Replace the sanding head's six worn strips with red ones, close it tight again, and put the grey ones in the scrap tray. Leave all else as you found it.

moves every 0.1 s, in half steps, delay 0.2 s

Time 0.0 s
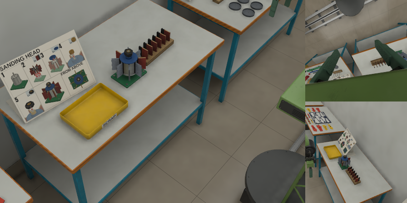C549 R647757604500600500426500433104e696604549

hold
B500502500
B500507498
B500513496
B500520495
B500527493
B500534491
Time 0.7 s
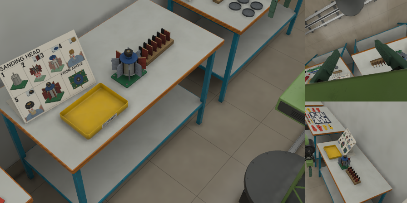C549 R645757601500600500425500434104e692604545

B499539490
B499544488
B499549487
B498554486
B497558485
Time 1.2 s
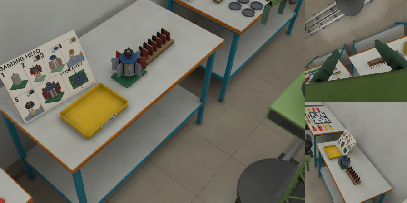C549 R633757587500600500422500437104e678604529

B496561484
B496564483
B495566482
B493567482
B492568482
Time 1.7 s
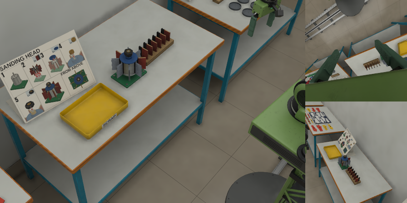C549 R615757565500600500419500442104e657604504

B492568482
B491567482
B490565483
B489563483
B489560484
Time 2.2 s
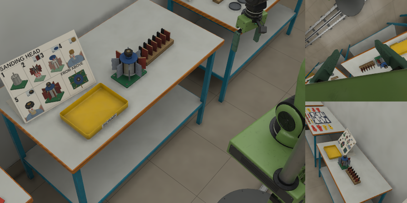C549 R596757540500600500415500448104e634604477

B489557485
B489553486
B490548487
B490543488
B491538489
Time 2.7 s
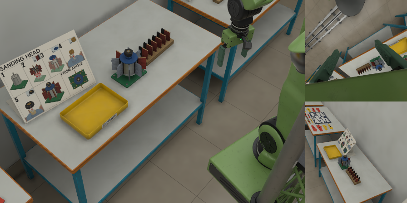C549 R580757519500600500412500453104e614604455

B492532491
B493526493
B495520495
B496514496
B498507498
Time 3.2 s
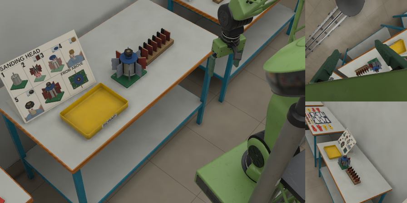C549 R572757508500600500410500456104e604604442

hold
hold
hold
hold
hold
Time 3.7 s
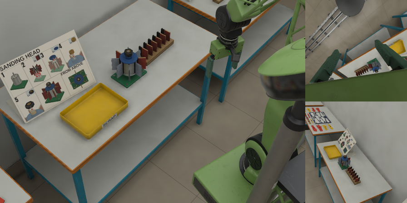C549 R571757507500600500410500456104e603604441

hold
R485510519500504500500
R466522540502510501496
R446536567500524500500
R435542579500540500492
R426548590500550500500
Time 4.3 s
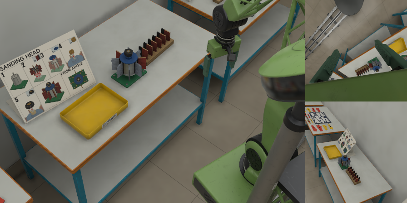C549 R566760513500600500408500461101e596606453

R422550592502556501496
R421550594502560501500
R419552597502562501496
R418554599502562501500
R419554600502562501496
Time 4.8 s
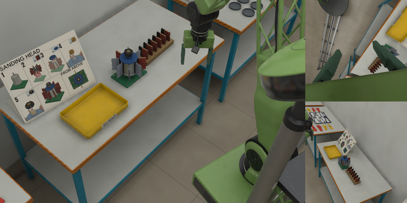C549 R546774538500600500401501511089e576616485

R419554600502562501500
R418554599502562501496
R419554597502562501500
R420554598502562501496
R419556600502564501500
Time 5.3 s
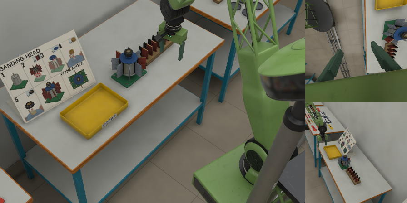C549 R523789565501600500424501565079e557632512

R418556599502564501496
R419556597502562501500
R419556597502562501496
R420558598502562501500
R420560598502562501497
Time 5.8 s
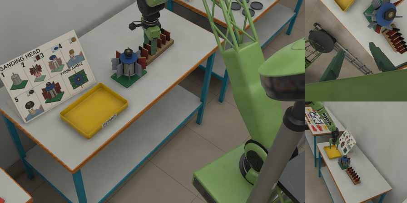C549 R502804592501600499474501596069e540654533

R424560593502556501500
R430558588502546501500
R446550567502530501500
R466538544502514501500
R483520522
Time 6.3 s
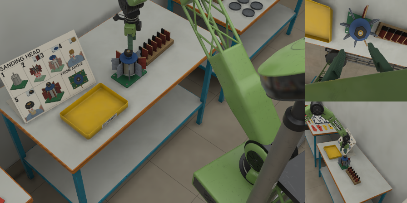C549 R481820616501600499523501597064e527679549

R494508508502502501500
hold
hold
hold
R503514495500500500494
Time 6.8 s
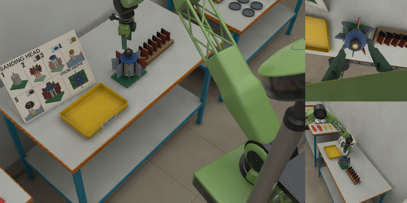C549 R478825621500600500528500596064e526683551

R508532491500500500492
R507548493
R506554494
R502546497
R500532500
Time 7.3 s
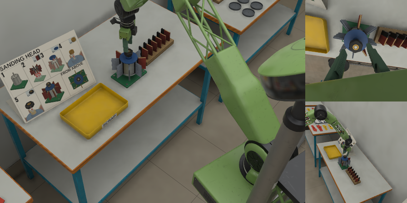C549 R479832619500600500527500596056e524687554

R500516500
hold
hold
R500500500502500501474
hold
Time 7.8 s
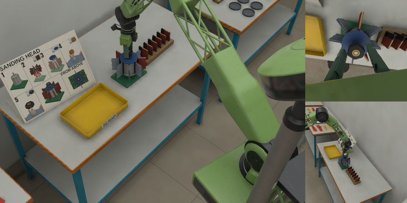C549 R480838619500600500527500596056e523690555

hold
hold
hold
hold
hold
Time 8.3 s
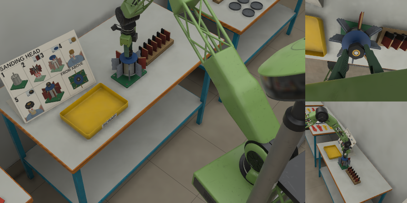C549 R479839619500600500527500596043e523689555

hold
R500498500500466500500
R500498500500432500500
R500498500500420500500
R500498500500418500500
R500498500500418500500
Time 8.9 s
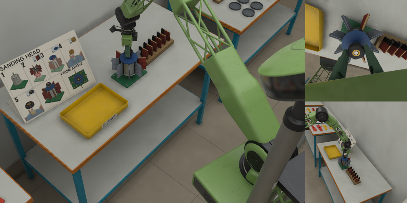C549 R479839619500600500495500600042e523689555

R500498500500420500500
R500498500500420500500
R500498500500420500500
R500498500500420500500
R500496500500420500500
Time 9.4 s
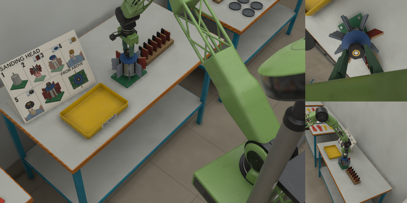C549 R480839619500600500427500568042e523689555

R500496500500418500500
R500496500500418500500
R500496500500420500500
R500496500500420500500
R500496500500420500500
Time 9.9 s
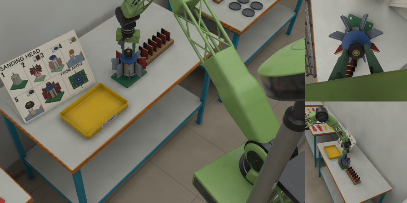C549 R480838619500600500400500498042e523689555

R500496500500420500500
R500496500500420500500
R500496500500418500500
R500496500500418500500
R500496500500420500500
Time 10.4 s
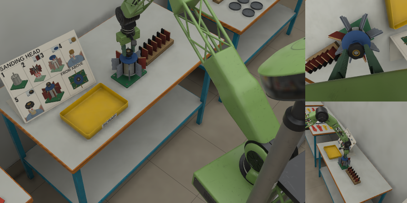C549 R480838619500600500429500429042e523689555

R500496500500420500500
R500496500500420500500
R500496500500420500500
R500496500500420500500
R500496500500418500500
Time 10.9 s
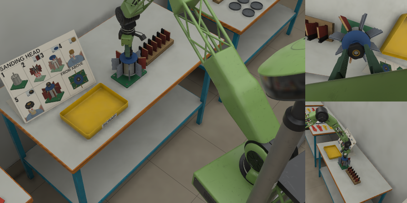C549 R480838619500600500498500400042e523689555

R500496500500418500500
R500496500500420500500
R500496500500420500500
R500496500500420500500
R500494500500420500500
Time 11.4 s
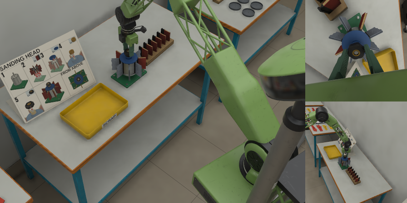C549 R480838619500600500568500427042e523689555

R500494500500420500500
R500494500500418500500
R500494500500418500500
R500494500500420500500
R500494500500424500500
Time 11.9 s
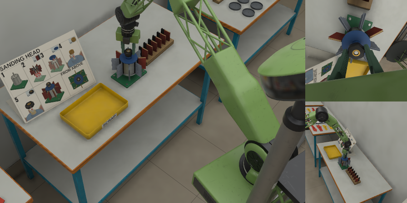C549 R480838619500600500600500496042e523689555

R500494500500450500500
hold
hold
hold
R500500500
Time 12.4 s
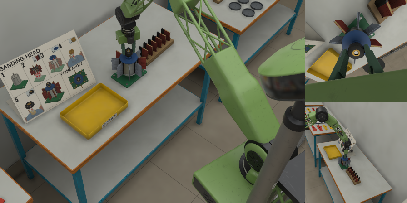C549 R480838619500600500592500539042e523689555

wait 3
R500498500500502500510
R500496500500508500509
R500496500500536500500
R501498498500564500500
R501500498500576500500
R500500500500580500500
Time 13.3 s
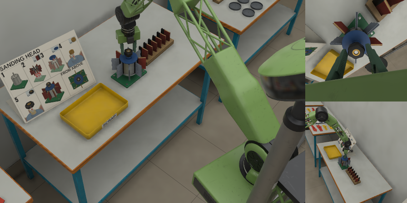C549 R480838619500600500598500521052e524689554

R500502500500580500500
R500502500500578500500
R500500500500578500500
R500500500500580500500
R500500500500580500500
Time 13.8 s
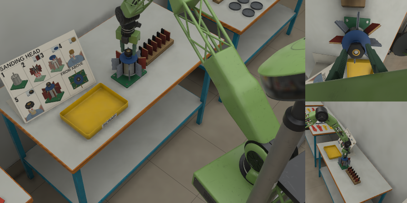C549 R480838619500600500586500449052e523689554

R500500500499580502500
R500500500499578502500
R500500500500578500500
R500500500500580500500
R500500500500580500500
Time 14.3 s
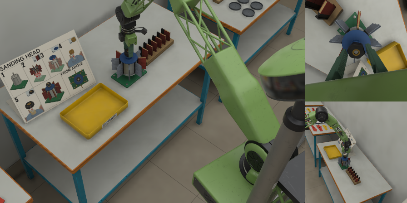C549 R480838619500600500527500404052e524689555

R500500500500578500500
R500500500500578500500
R500500500500580500500
R500500500500580500500
R500500500500578500500
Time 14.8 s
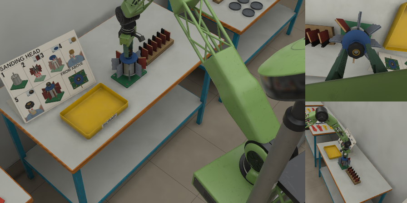C549 R480838619500600500453500411052e524689555

R500500500500578500500
R500500500500580500500
R500502500500580500500
R500502500500578500500
R500500500500578500500
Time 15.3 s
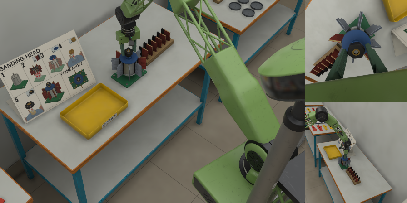C549 R480838619500600500405500468052e523689555

R500500500500580500500
R500500500500580500500
R500500500500578500500
R500500500500578500500
R500500500500580500500
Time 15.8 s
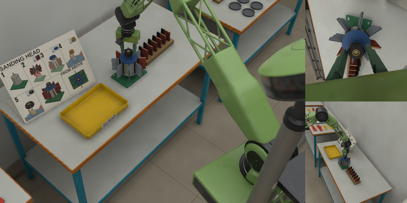C549 R480838619500600500409500541052e523689555

R500500500500580500500
R500500500502578501500
R500500500502578501500
R500500500500580500500
R500500500500570500486
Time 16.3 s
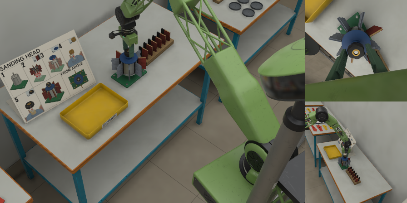C549 R480838619500600500462500592052e523689555

R500500500500536500500
R500500500500498500500
R500500500500458500500
R500500500500432500500
R500500500500422500492
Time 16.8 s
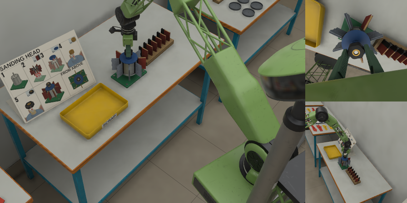C549 R480838619500600500493500600043e523689555

R500500500500420500500
R500498500500420500500
R500498500500420500500
R500498500500420500500
R500498500500422500500
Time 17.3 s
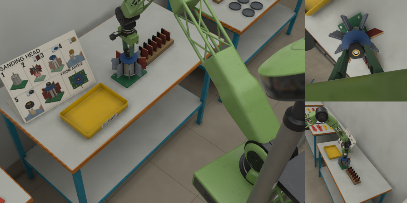C549 R480838619500600500427500569043e523689555

R500498500500422500500
R500498500500420500500
R500498500500420500500
R500498500500420500500
R500498500500420500500
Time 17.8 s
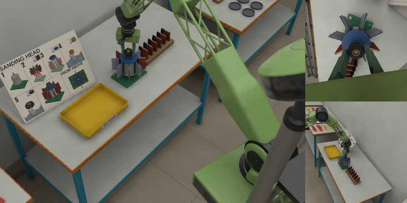C549 R480838619500600500400500500043e524689555

R500498500500422500500
R500498500500422500500
R500498500500420500500
R500496500500420500500
R500496500500420500500
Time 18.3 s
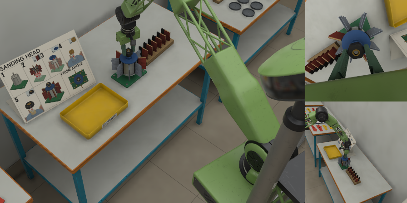C549 R480838619500600500433500426043e524689555

R500496500500420500500
R500496500500422500500
R500496500500422500500
R500496500500420500500
R500496500500420500500
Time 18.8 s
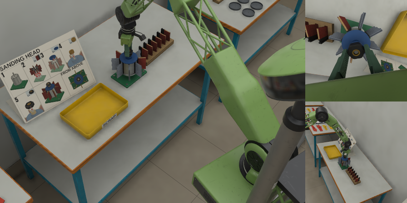C549 R480838619500600500501500400043e524689555

R500496500500420500500
R502496501500420500500
R502496501500422500500
R500496500500422500500
R500496500500420500500
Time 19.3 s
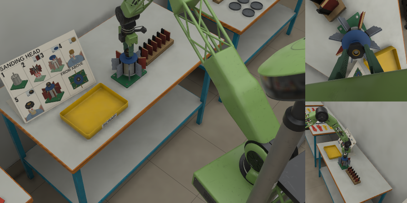C549 R480838619500600500564500424043e523689555

R500494500500420500500
R500494500500422500500
R500494500500422500500
R500494500500420500500
R500494500500420500500
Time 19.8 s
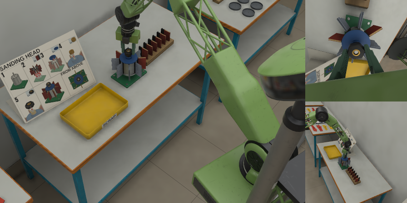C549 R480838619500600500599500488043e523689555

R500494500500436500500
R500494500500468500500
hold
hold
R500500500
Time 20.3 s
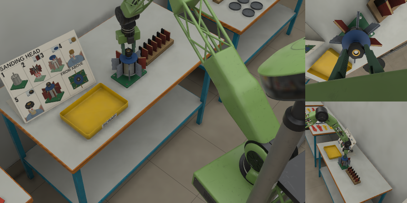C549 R480838619500600500592500539043e523689555

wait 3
R500496500500502500510
R500494500500508500509
R500496500500536500500
R500500500500564500500
R500502500500576500500
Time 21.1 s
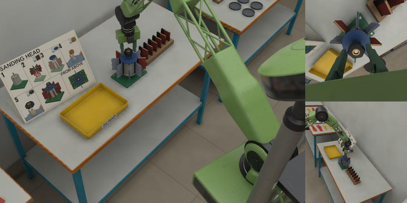C549 R480837619500600500596500528052e523689554

R500500500500580500500
R500500500500580500500
R500502500500580500500
R500500500500580500500
R500500500500578500500
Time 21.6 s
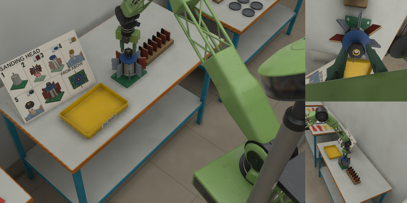C549 R480837619500600500589500455052e524689554

R500500500500578500500
R500500500500580500500
R500500500500580500500
R500500500500578500500
R500500500500578500500
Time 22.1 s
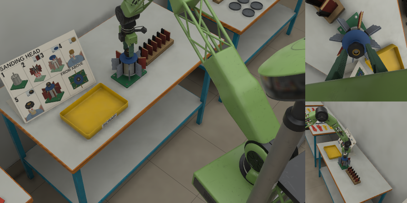C549 R480837619500600500534500406052e524689555

R500500500500580500500
R500500500500580500500
R500500500500578500500
R500500500500578500500
R500502500500580500500
